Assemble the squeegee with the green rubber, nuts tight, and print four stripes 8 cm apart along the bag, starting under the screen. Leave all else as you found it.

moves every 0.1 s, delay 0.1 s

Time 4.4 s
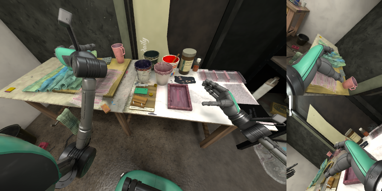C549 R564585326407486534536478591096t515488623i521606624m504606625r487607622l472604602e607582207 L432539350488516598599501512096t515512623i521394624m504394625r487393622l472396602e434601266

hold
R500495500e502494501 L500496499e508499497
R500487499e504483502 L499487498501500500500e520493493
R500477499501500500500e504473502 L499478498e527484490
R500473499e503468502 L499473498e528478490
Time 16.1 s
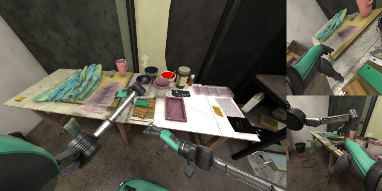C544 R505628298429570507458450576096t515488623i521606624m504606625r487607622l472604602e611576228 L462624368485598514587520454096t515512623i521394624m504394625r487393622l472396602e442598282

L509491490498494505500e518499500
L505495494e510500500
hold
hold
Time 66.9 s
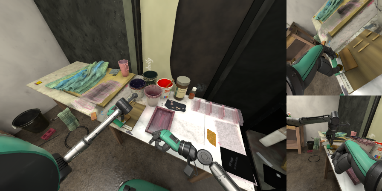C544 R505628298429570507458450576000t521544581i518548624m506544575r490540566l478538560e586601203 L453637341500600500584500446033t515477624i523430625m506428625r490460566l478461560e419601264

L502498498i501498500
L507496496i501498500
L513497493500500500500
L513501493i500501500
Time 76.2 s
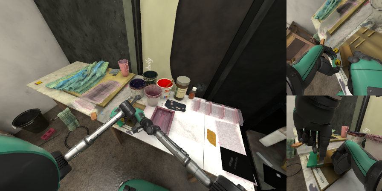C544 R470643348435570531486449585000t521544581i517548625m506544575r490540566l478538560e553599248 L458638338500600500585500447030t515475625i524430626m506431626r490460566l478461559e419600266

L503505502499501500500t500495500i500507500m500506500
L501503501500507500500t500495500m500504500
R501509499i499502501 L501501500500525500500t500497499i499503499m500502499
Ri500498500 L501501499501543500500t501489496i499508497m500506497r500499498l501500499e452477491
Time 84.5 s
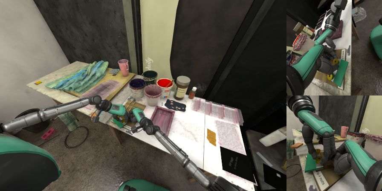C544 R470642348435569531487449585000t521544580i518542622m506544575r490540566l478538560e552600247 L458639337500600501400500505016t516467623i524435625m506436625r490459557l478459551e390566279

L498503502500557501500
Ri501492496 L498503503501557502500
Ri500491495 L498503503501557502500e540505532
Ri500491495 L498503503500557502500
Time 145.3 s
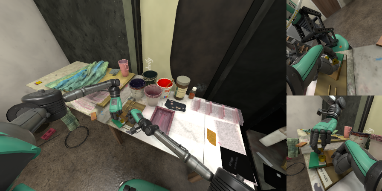C544 R467642346434569528482449584000t521544580i517552626m506544575r490540566l478538560e555597252 L446639347500600500494500600017t515468623i524437625m507436625r490457556l478458551e416561304

Ri500499499 L498501502500501500500t501488497i498508498m499509497
L498500503500498500500t500496499i500502499m500503499
L498496502500478500500t500501500i500499500m500499500
L498493502499457500500t500501500i500499500
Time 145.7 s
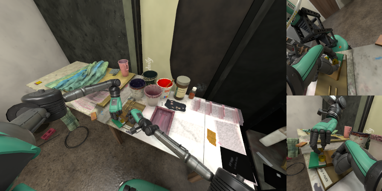C544 R467643346434570528482449584000t521544580i517552626m506544575r490540566l478538560e555597252 L446639347500600500494500600018t515469624i524437625m506436625r490457556l478458551e416561304

L498492501499445500500t501502500i500498500m500499500e466496481
L499494501499442499500t501503500i500498500m500499499e461493476
Ri499499499 L499496500499442499500t500506500i500494500m500496499r500501502l500501501e458490471
L500498500499442499500t500506500i499494500m500496499r500501504l501502503e459488467
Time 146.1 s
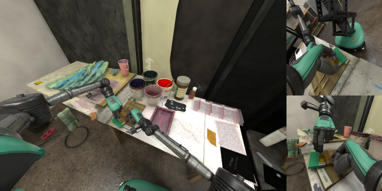C544 R467643346434570528482449584000t521544580i517551625m506544575r490540566l478538560e555597252 L445637347499600500425499566024t515472624i524434625m507432626r490457556l478458551e399559294

L500499499499442499500i499496500l501503504
L500498499499443498500m500499500r500501506l501501505
L501499499499448498500t500501501
L501499499500454499500r500501505l500500503
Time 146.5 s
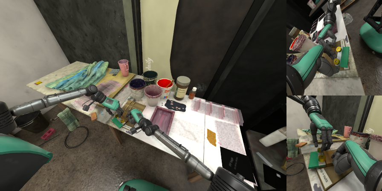C544 R467643347434570528482449584000t521544580i517551625m506544575r490540566l478538560e555596252 L445637347499600499400499491033t515477624i523429625m507428625r490459562l479461556e386553281

L501500499500459499500r500501503
L502499499500466498500r500500502l500500502
L502499500500471498500r500500501
L502500500499474499500
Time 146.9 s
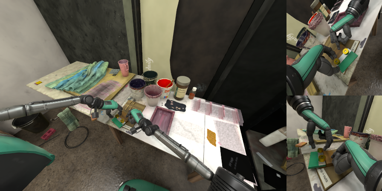C544 R467643347434570528482449584000t521544580i517551625m506544575r490540566l478538560e555596253 L445637346500600500420500440034t515477625i523429625m507428625r490460566l479461559e382548275

L502501499499474500500
L501500499499472500500
L500500501499470500500
L500500502499469500500
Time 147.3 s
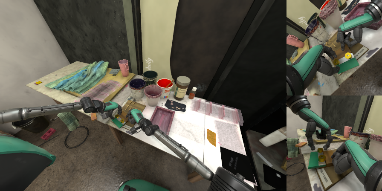C544 R467643347434570528482449584000t521544580i517551625m506544575r490540566l478538560e555596252 L446637346499600499444499417034t515477625i523429625m507428625r490460566l479461559e381547274

L501500502500465500500e504514502
L501500502500455500500
L501501502499447500500
L501501503499443500500
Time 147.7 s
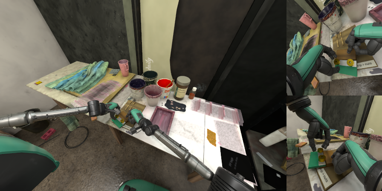C544 R467643347434570528482449584000t521544580i517551625m506544575r490540566l478538560e555596252 L446637346500600499494499400034t515477625i523429625m507428625r490460566l479461559e383553275

L500503502499443500500
L500505502499443501500
L500505501499451501500e535531519
L501504500499472501500
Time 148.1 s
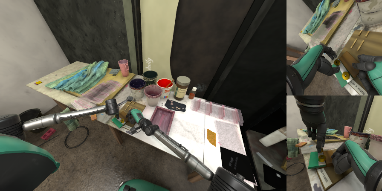C544 R467643347434570528482449584000t521544580i517551625m506544575r490540566l478538560e555596252 L446638347501600501568500427034t515477625i523429625m507428625r490460566l479461559e394568283

hold
L500501500499499500500
hold
hold
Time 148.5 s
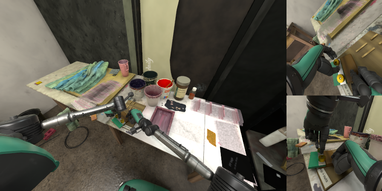C544 R467643347434570528482449584000t521544580i517551625m506544575r490540566l478538560e555596253 L446639347500600500584500446034t515477625i523429625m507428625r490460566l479461559e399572286

hold
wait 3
L500503501500499500500t500495500i500504500m500504500
L500504501t500494500i500509500m500510500
L500504500499502500500t500494500i500509500m500505500
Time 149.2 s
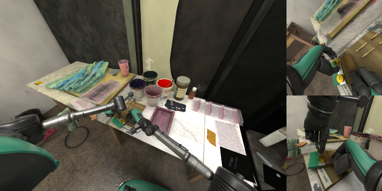C544 R467643347434570528482449584000t521544580i517551625m506544575r490540566l478538560e555596253 L446639347500600500585500447027t515474625i523432625m507432625r490460566l479461559e400573286

Ri500500499 L500502500500508500500t500495500i500505500m500505500
L500501500500526500500t500498499i500500499m500501499
L500500499501545500500t501492498i499503499m500504499r500500498l500500499
L500500499501554500500t501487496i499507498m499506498r500500497l501500497
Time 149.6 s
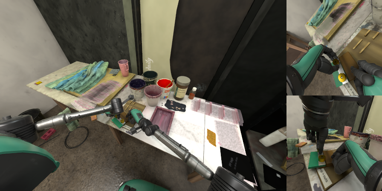C544 R467643347434569528482449584000t521544580i517551625m506544575r490540566l478538560e555596253 L446640347500600499569500427020t515471625i524435625m507436625r490460566l479461559e397570284

L500500498501556500500t501482494i499509497m499508497
Ri499500499 L500500499501557499500t500482493i499511496m499509496r500500497
L500500498501555499500t500482494m500510496r500500497l500500498
L500499499501546499500l500500498
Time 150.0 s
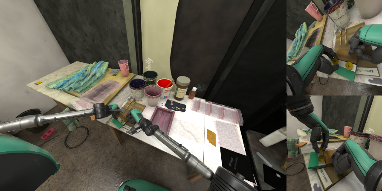C544 R467643347434570528482449584000t521544580i517550625m506544575r490540566l478538560e555596253 L446640347499600499495499400016t516467623i524436625m505436625r490460562l479461556e385557276

L500499500500536499500i498511497r500500497l500500498
L500499501500531499500l500499498
L500499501501529499500r500499497l500499498
Ri499501500 L499499501501527500500
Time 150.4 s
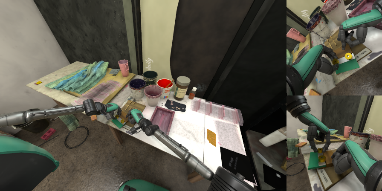C544 R467643346434569528482449584000t521544580i517550625m506544575r490540566l478538560e555596253 L446640346500600499441499419016t515468624i524436625m506436625r490460559l479460553e382550274

L499500502501526500500t501485495i499509497m500509496l500499498
L499500502501526500500t501488496i499508498m500508497r499499498
Ri499501500 L498500502501527500500t501485495i498510497m500509496
L498500502501532501500t501482494m500510496r499499499l500499499e508507512
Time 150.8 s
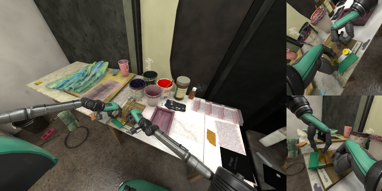C544 R467643347434570528482449584000t521544580i517551625m506544575r490540566l478538560e555596253 L445640346500600500416500446017t516468624i524436625m506437625r490459556l478459551e383551276

L499500502500539501500i498511496r500498499
L499500502500545500500t500483494
L499501502500550500500
L499501502501554500500
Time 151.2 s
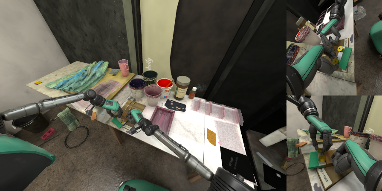C544 R467643346434570528482449584000t521544580i517551625m506544575r490540566l478538560e555597252 L446640346500600500400500506016t516468624i524436625m506437625r490457556l478458551e390557284

L499501503501556501500
L498501503501557502500e541511534
L498501502500557502500
L499501502500557502500e541500529
